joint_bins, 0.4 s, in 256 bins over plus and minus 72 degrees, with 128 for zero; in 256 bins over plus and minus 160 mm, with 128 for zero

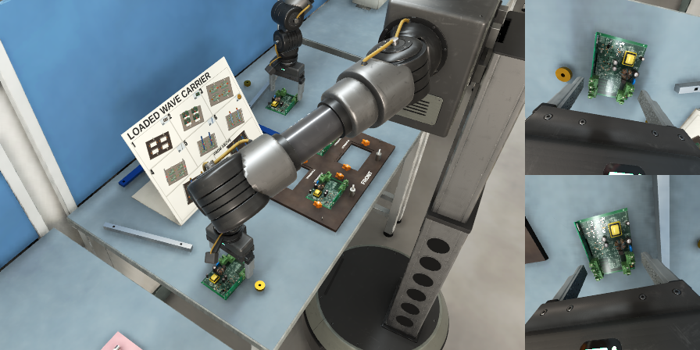R joints 78 22 -121 80 -53 -5 -119, 523 -223 36, 0 0 -100, 100 -4 0, 98. L joints 72 68 -123 107 -43 -19 24, 327 469 36, 0 0 -100, 99 -15 0, 98. Torso joints 919. Base. Camera -65 1007 1049, 34 -60 -73, -88 -48 -1

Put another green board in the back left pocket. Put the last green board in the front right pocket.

125 126 127 123 130 129 126 134 127 125 125 125 133 128 128 137 129 128 128 128
